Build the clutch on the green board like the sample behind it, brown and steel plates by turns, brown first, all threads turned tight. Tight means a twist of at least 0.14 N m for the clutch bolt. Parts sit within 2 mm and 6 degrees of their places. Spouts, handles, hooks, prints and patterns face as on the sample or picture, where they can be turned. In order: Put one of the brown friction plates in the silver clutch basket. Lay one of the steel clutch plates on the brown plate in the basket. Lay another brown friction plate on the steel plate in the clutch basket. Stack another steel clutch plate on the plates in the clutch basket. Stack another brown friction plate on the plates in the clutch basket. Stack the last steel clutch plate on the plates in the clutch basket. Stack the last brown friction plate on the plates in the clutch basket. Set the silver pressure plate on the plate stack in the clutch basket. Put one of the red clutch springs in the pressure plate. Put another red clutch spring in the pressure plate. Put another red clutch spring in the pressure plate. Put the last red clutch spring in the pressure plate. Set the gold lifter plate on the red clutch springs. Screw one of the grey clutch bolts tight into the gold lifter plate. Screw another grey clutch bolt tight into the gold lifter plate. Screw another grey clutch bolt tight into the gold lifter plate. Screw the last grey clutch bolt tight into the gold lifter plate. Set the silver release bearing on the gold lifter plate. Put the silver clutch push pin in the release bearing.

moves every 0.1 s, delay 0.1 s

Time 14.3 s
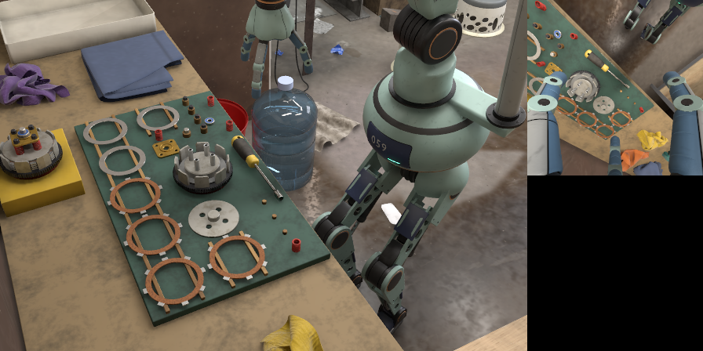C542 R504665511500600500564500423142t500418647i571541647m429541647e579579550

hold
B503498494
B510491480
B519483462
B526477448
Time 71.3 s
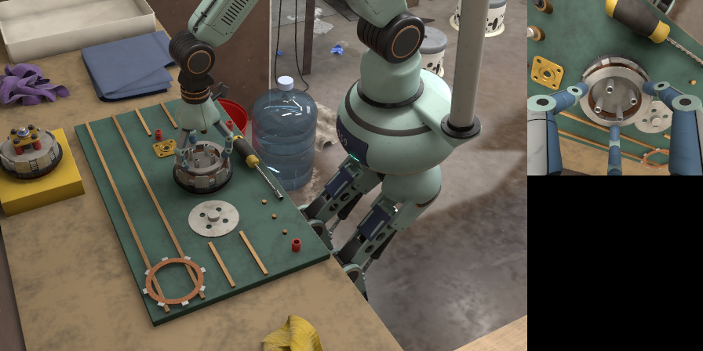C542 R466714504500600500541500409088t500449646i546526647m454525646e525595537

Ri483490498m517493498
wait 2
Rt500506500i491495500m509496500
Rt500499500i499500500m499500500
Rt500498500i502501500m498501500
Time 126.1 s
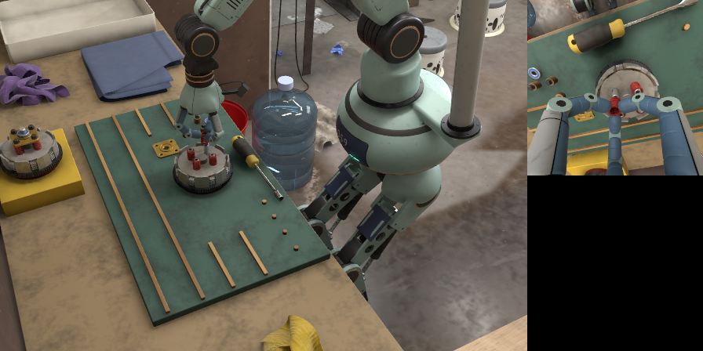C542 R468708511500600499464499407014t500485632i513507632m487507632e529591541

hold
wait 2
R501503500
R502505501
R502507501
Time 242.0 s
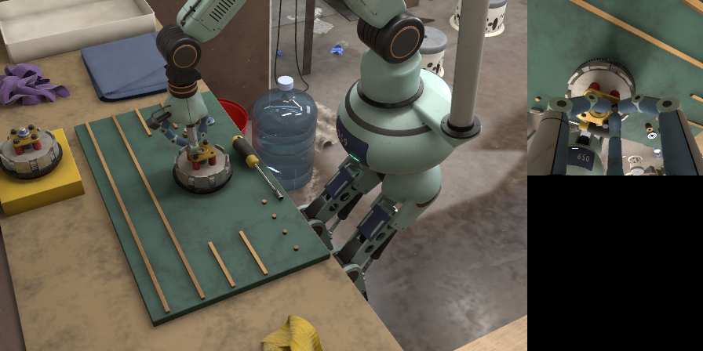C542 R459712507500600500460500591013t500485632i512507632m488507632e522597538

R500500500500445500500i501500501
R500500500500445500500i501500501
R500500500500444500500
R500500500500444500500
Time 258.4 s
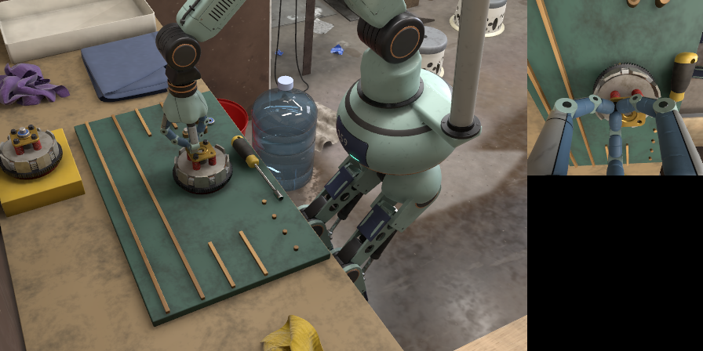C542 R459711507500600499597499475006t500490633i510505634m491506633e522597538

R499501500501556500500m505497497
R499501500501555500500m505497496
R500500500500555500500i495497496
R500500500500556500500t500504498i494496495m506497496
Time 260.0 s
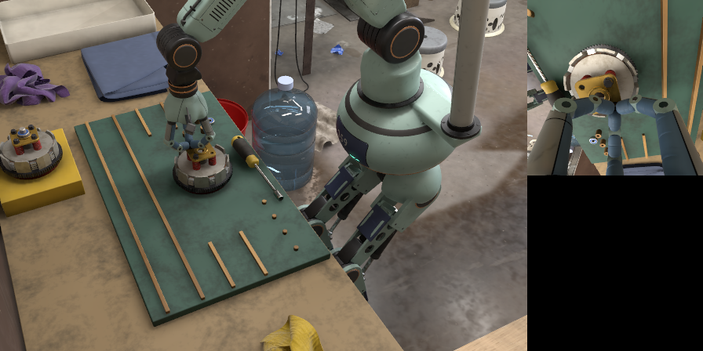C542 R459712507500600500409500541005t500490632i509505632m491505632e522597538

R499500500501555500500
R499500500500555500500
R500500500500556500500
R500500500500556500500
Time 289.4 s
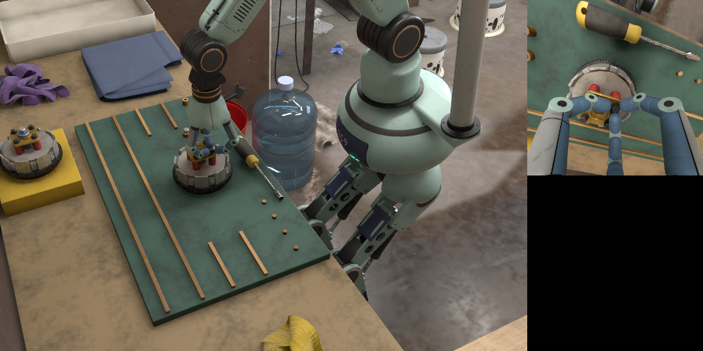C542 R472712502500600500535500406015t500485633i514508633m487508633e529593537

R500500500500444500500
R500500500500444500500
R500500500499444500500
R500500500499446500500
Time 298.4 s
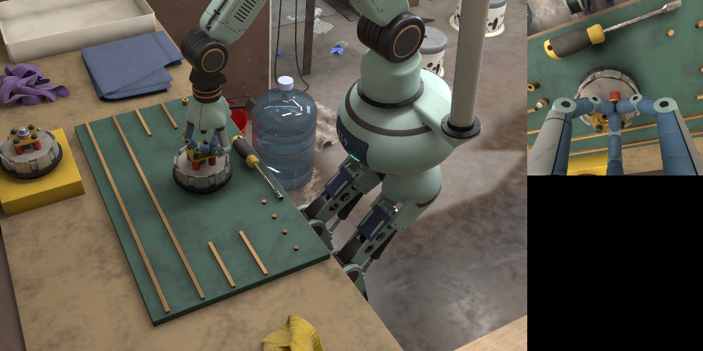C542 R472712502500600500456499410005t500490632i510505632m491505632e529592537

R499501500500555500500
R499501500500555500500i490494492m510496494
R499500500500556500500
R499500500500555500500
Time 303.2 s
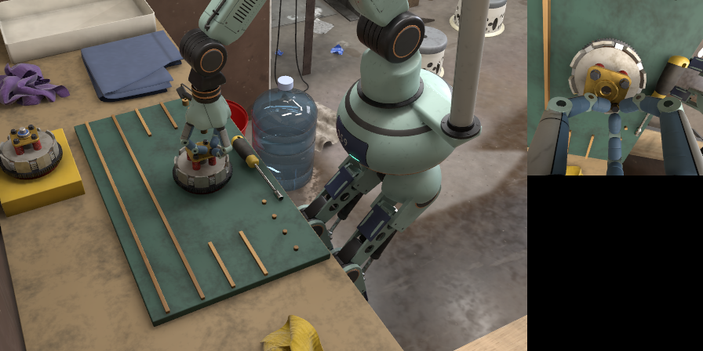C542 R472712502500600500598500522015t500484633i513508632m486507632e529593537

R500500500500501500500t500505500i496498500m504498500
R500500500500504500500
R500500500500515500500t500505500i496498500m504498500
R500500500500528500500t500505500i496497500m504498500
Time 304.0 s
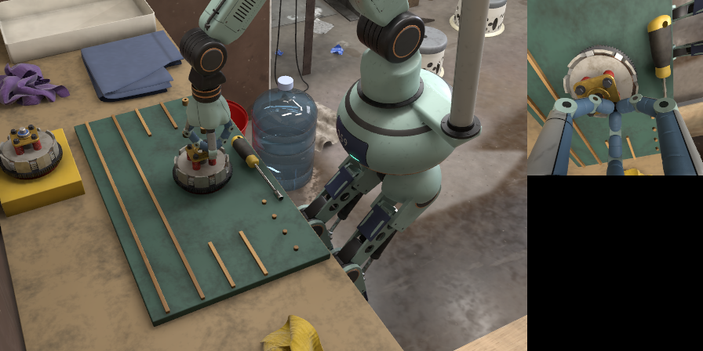C542 R472712502500600499589499455006t500490633i510505633m490506633e529593537

R500501500500556500500
R500501500500555500500i493497496m506496496
R499501500500555500500t500505497i492496495m507496495
R499500500500555500500m508496495
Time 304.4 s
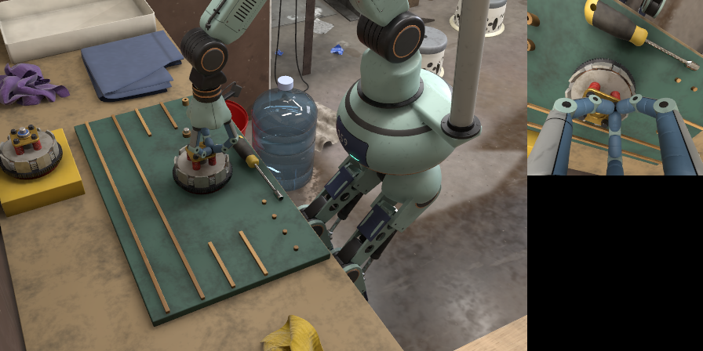C542 R472712502500600499526499404005t500490632i509505633m490505632e529592538

R499500500500556499500t500506497i491495494
R499501500500555499500t500506496i491494493m509496494
R499501500501555500500i490494492
R499501500501556500500t500507496i489493492m510495493
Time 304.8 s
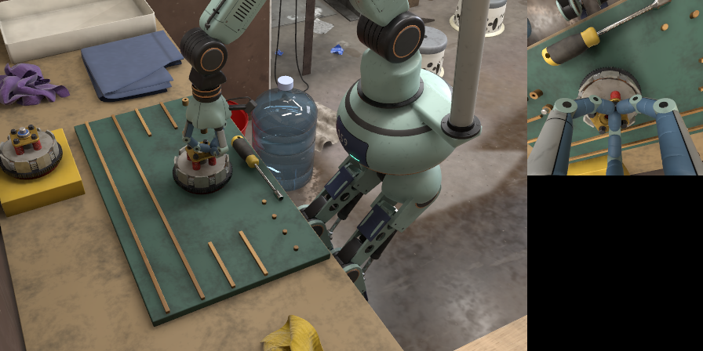C542 R472712502500600499447500415005t500490632i509506633m491505632e529593537

R499501500500556500500
R499501500500555500500t500508495i488493491m511495492
R499501500500555500500
R499501500500555500500
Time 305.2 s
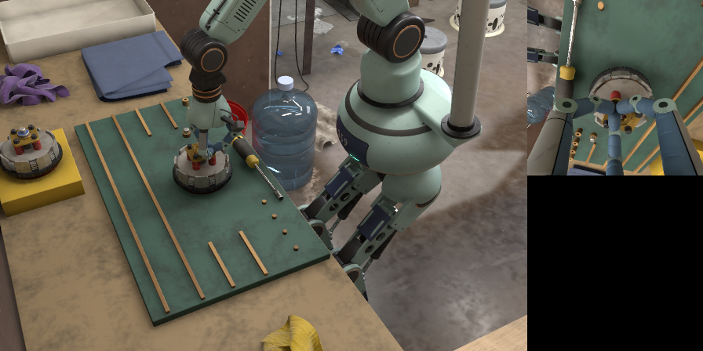C542 R472712502500600500402500482004t500490633i509506633m491504633e529593537

R499501500500556500500
R499501500500556500500
R499501500500555500500
R499501500501555500500
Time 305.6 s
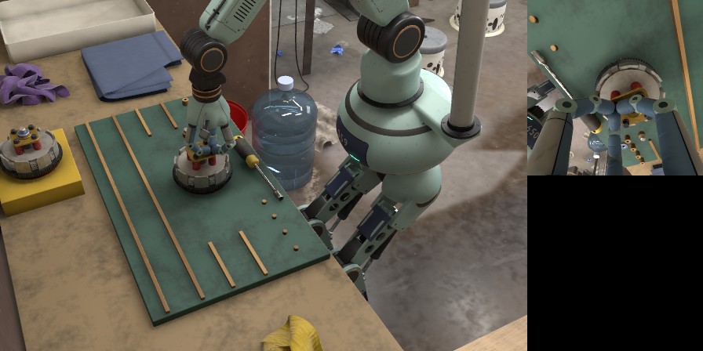C542 R472712502500600499420501560004t500490633i509506633m491504633e529593537

R499501500501556500500
R499501500500556500500
R499501500500555501500
R499501500501551500500
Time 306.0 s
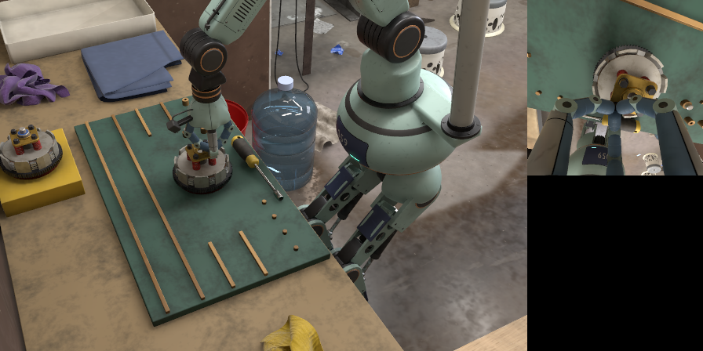C542 R472712502501600499491501600004t500490633i509506633m491504633e529593537

R499501500500533500500
hold
R499501501500502500500
Ri489492490m512496492
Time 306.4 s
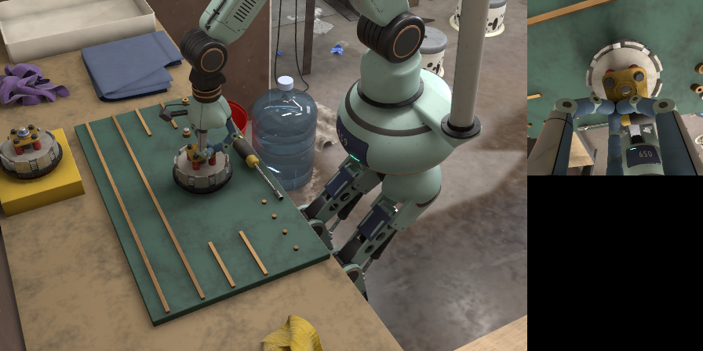C542 R472712502500600499530501595004t500490633i509506633m491505633e529593537

Rt500506496i491494493m509497494
R499501501500498500500t500502499i497498498m503499498
R499501500500495500500t500499500i501501500m499501500
R499501500500485500500t500497500i503502500m497502500
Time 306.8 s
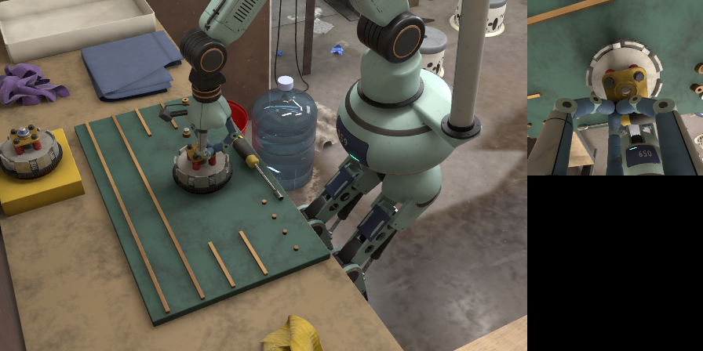C542 R472712502500600500529500596004t500490633i509506633m490504633e529593537

R500501501500472500500t500494500i505503500m496503500
R500500501500459500500t500495500i504502500m496502500
R500499500500449500500m498501500
R500500499500445500500i501500500m499501500
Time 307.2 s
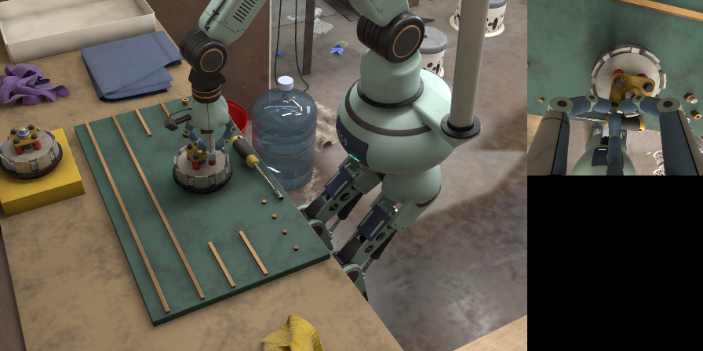C542 R472712502500600500482500598014t500485633i513508633m487507633e529593537

R500500500499445500500
R500500500499445500500
R500500500500445500500
R500500500500445500500
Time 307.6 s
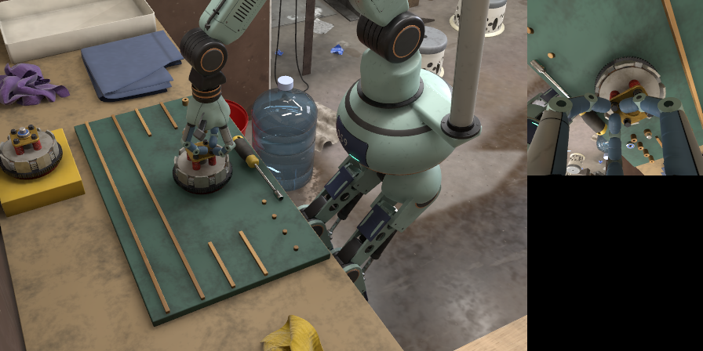C542 R472712502500600499415500553015t500485632i513508633m486508633e529593537

R500500500500444500500
R500500500500445500500
R500500500500444500500
R500500500500444500500
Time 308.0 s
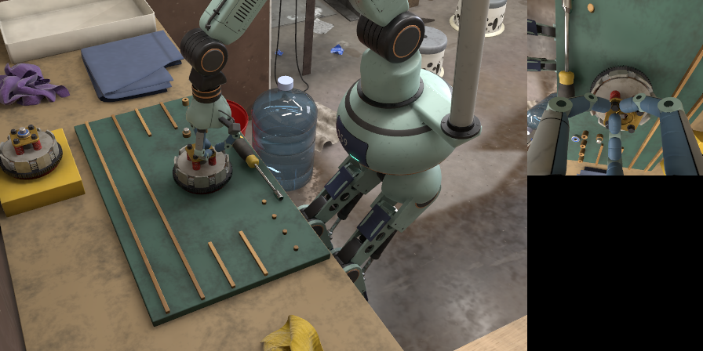C542 R472712502500600500404500473015t500485632i513508633m486508633e529593537

R500500500500444500500
R500500500500444500500
R500500500500445500500
R500500500500445500500
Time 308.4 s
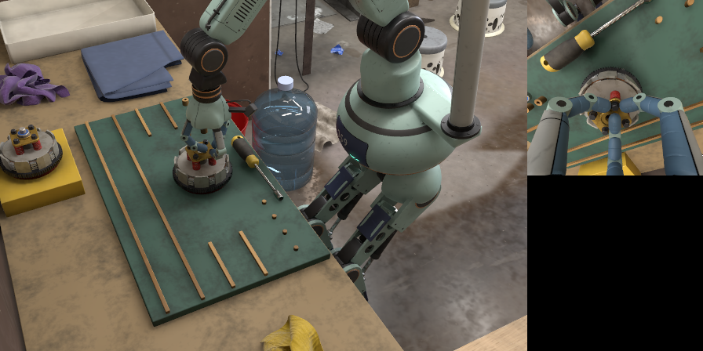C542 R472712502500600499456499410015t500485632i513508633m486508633e529593537

R500500500500445500500
R500500500500445500500
R500500500500445500500
R500500500500444500500
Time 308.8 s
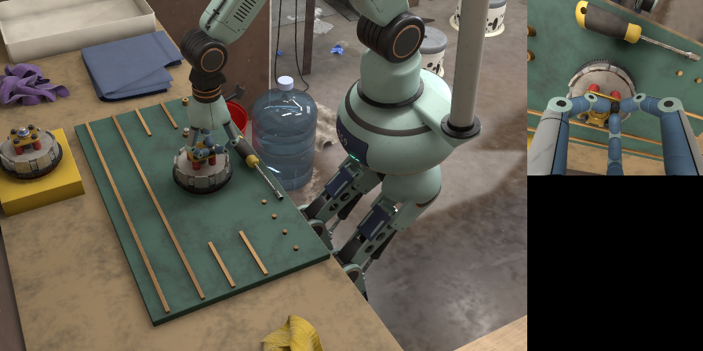C542 R472712502500600499536499407015t500485632i513508633m486508633e529593537

R500500500500445500500
R500500500500446500500
R500500500500445500500
R500500500500444500500
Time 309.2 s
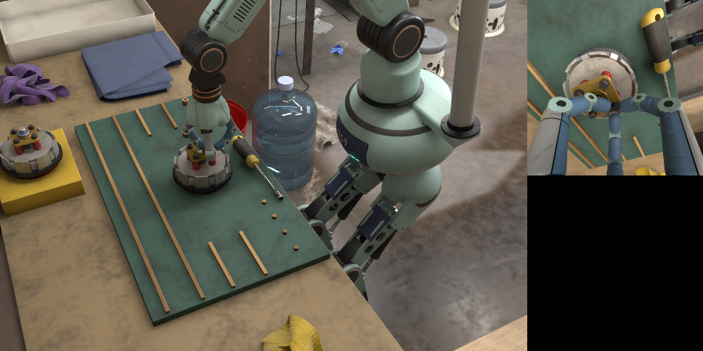C542 R472712502500600500593499463015t500485632i513508633m486508633e529593537

R500500500500449500500
R500500500500467500500
hold
hold
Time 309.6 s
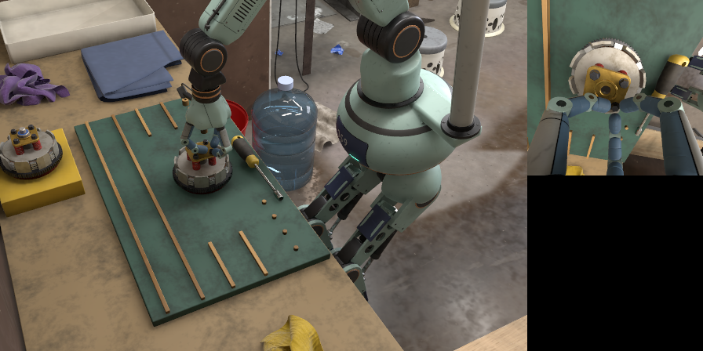C542 R472712502500600500598500522015t500485632i513508633m486508633e529593537

R500500500500500500500
hold
Rt500505500i496497500m505498500
R500500500500501500500
R500500500500504500500t500505500i496497500m505498500
R500500500500515500500t500505500i495497500m505497500
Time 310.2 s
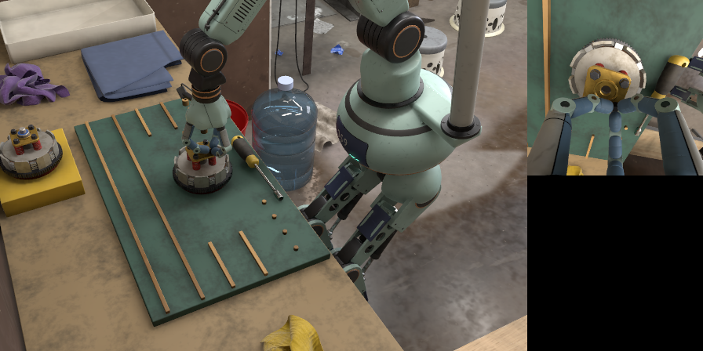C542 R472712502500600500598500521007t500489633i510506633m490506633e529593537

R500500500500528500500t500504500i495497500m502498500
R500501500500541500500t500501499i497499498m502498498
R500502500500550500500t500503497i495497495m505496495
R500502500500555500500m505497495
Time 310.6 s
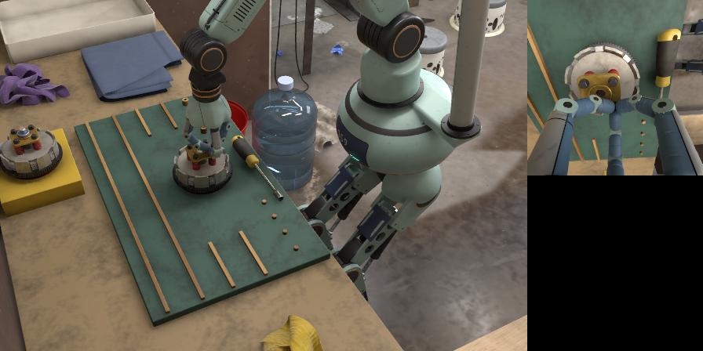C542 R472711502500600500597500474005t500490633i509505634m491506633e529593537

R500501500500556500500
R499500500500555500500
R499500500500555500500t500504497i494497495m506497496
R500501500500556500500
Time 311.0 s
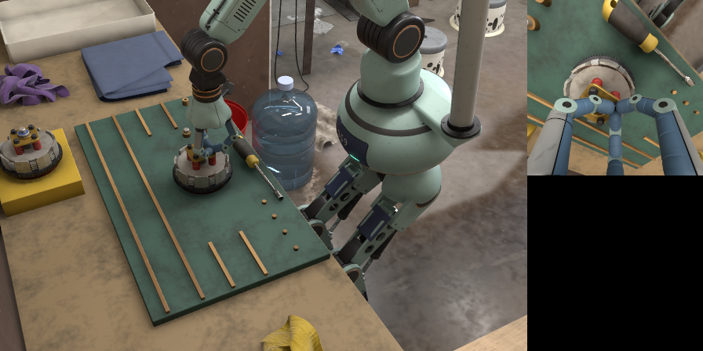C542 R472712502500600499546499411005t500490633i509505633m491505633e529593537

R500500500500556500500t500504496i492496494m507496495
R499500500500556499500
R499500500500556499500t500506496i491495493m508495494
R499500500501556500500
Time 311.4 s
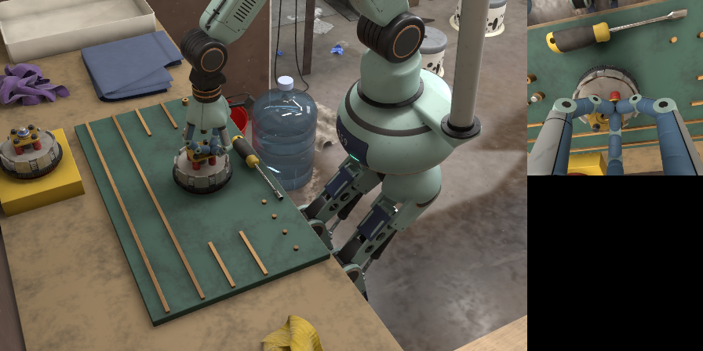C542 R472712502500600499465499406005t500490632i509505633m491505632e529593537

R500500500501554500500t500507495i490494492m509495493
R499500500500555500500i489494491m510494492
R499500500500555500500
R499500500500556500500
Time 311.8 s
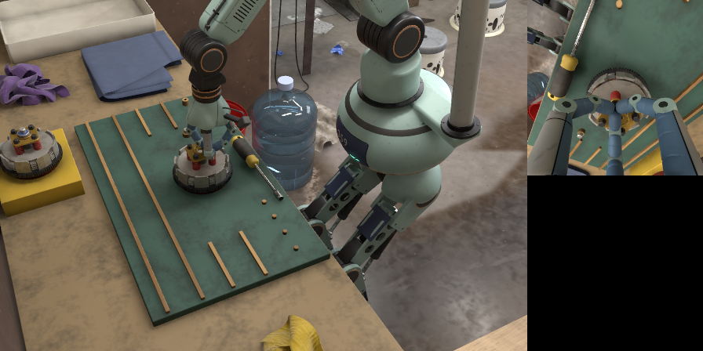C542 R472712502500600500407500463004t500490632i509505633m491505632e529593537

R499500500500555501500
R499500500500555501500
R499500500500555500500
R499500500500555500500
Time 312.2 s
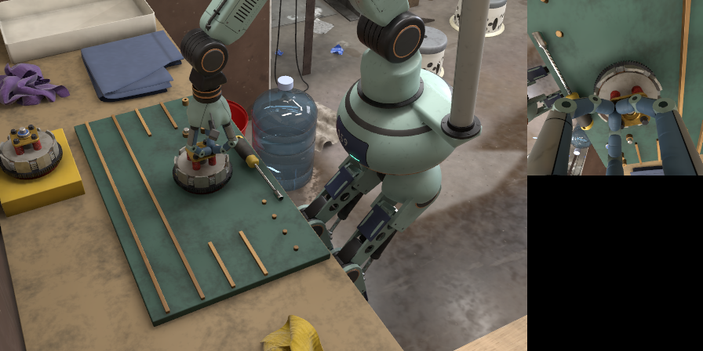C542 R472712502500600500409500543004t500490632i509505633m491505632e529593537

R499500500500556500500
R499500500500556500500
R499500500500556500500
R499500500500555500500
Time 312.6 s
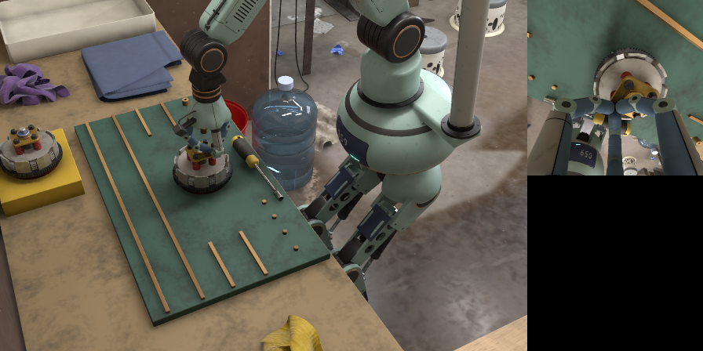C542 R472712502500600499471501596004t500490632i509505633m491505632e529593537

R499500500501551500500
R499500500501533500500
hold
R499500500500502500500
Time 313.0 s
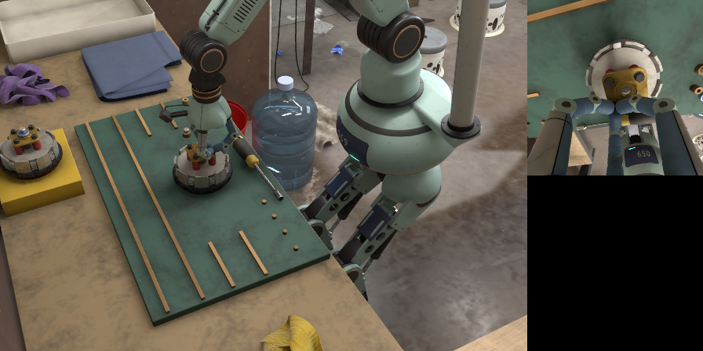C542 R472712502501600500530500596005t500490632i509505633m491505632e528593537

hold
hold
R499500500500498500500t500506496i491496494m508496495
R499499500500495500500t500502499i497498498m503499498
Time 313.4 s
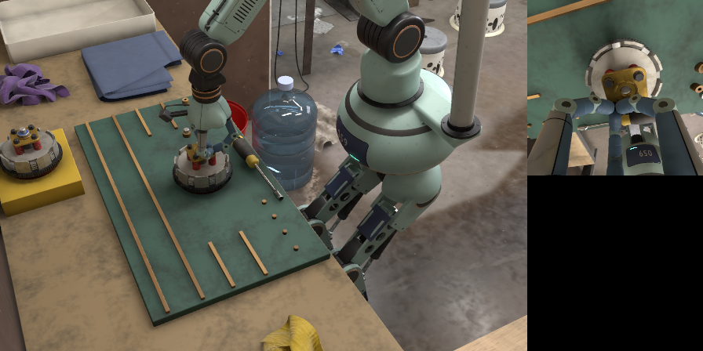C542 R472712502501600500530500595005t500490632i509505633m491505632e528593537

R499499500500485500500t500499500i501500500m499501500
R499500500500473500500t500496500i503502500m497502500
R500500500499465500500t500494500i505503500m496503500
R500500500499462500500
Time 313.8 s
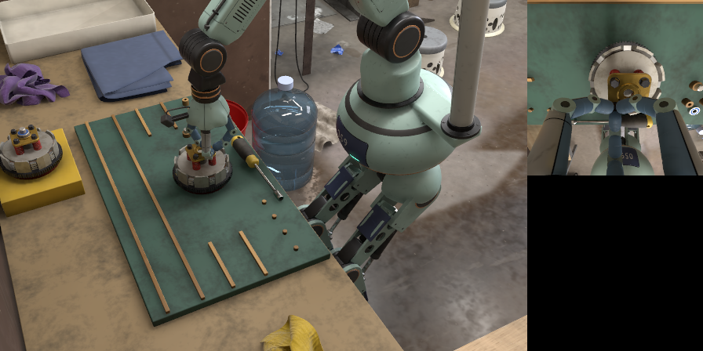C542 R472712502501600500502500600008t500488632i510506633m489506633e528593537

R500500500500461500500
R500500500500460500500
R500500500500460500500m499500500
R500500501500463500500
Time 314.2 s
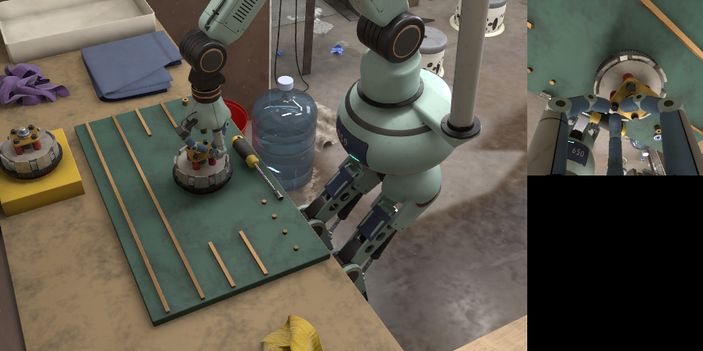C542 R472712502500600500446500584016t500484632i514508633m487508633e529593537

R500500500500478500500
R500500500500492500500
hold
hold
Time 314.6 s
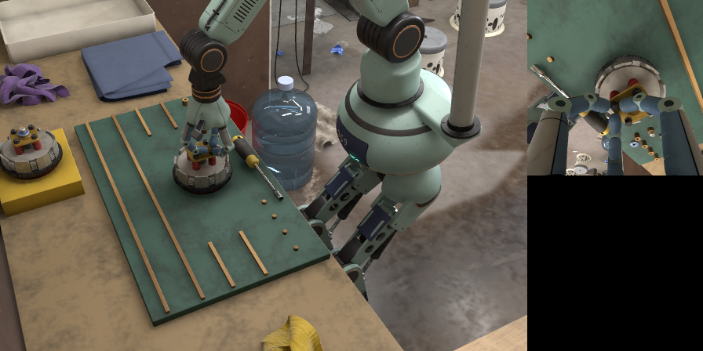C542 R472712502500600500425500566016t500484632i514508633m486508633e529593537

Rt500505500i495498500m505497500
hold
Rt500505500i495498500
Rt500504500i495497499m505497499
Rt500504500i496497500m505497500
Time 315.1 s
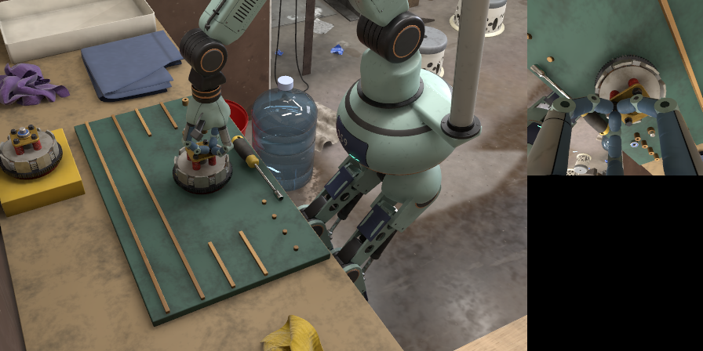C542 R472712502500600500425500566007t500489632i509506633m490505633e529593537

Rt500499500i498498500m501500500
Rt500507494i491494492m510494491
Rt500514488i482490482m518490481
Rt500519483i476487473m524487473
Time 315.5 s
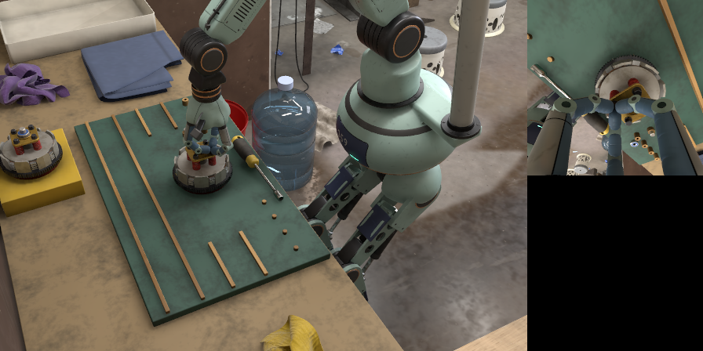C542 R472711502500600500425500566004t500489633i508505634m491505634e529593537

Rt500519484
Ri476486474m524486474
hold
hold
R500500500500508500500
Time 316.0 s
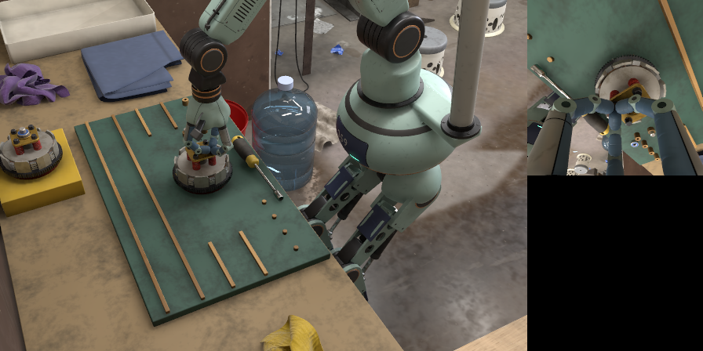C542 R472712502500600500425500566004t500489633i508505633m492505633e529593537

R500500500500515500500
R500500500500518500500t500517486i477487476m522487476
R500500500500519500500t500518485i477487475m523486475
R500500500500519500500i476487474m524486474
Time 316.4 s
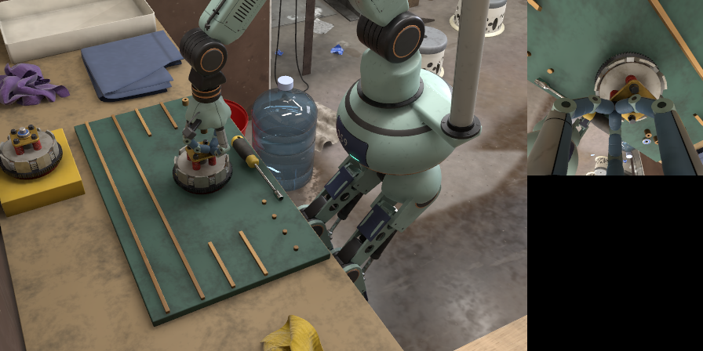C542 R472712502500600500441500581004t500489633i508505633m492505633e529593537

R500500499500519500500
R500500499500518500500
R500500500500516500500
R500500500500515500500
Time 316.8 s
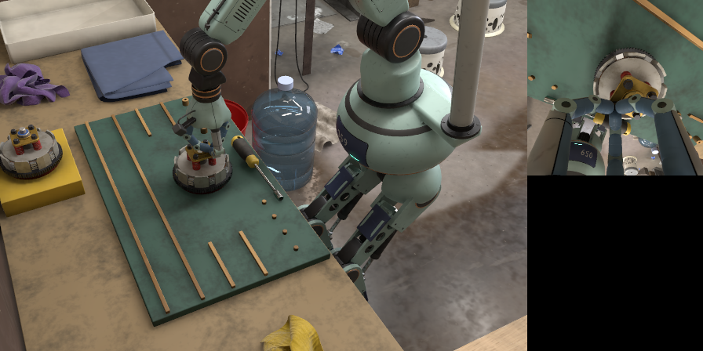C542 R472712502500600500464500593004t500489633i509505633m492505633e529593537

R499500499500515500500
R499500499500514500500
R499500499500512500500
R499500499500511500500
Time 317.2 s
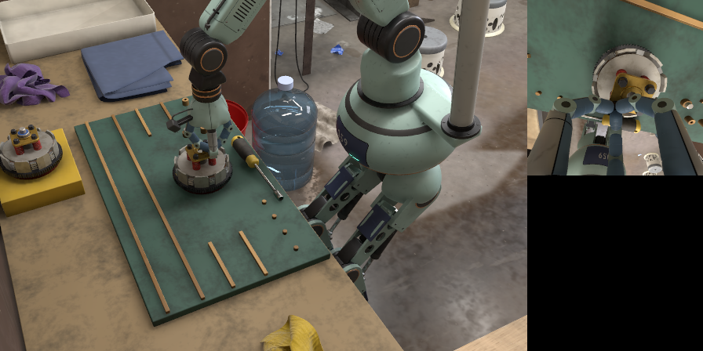C542 R472712502501600500484500599005t500489633i510504633m492506633e529593537

R499500500500511500500
R499500500500510500500t500519484i474488472m523484473
R499501499500510500500
R499501499500509500500
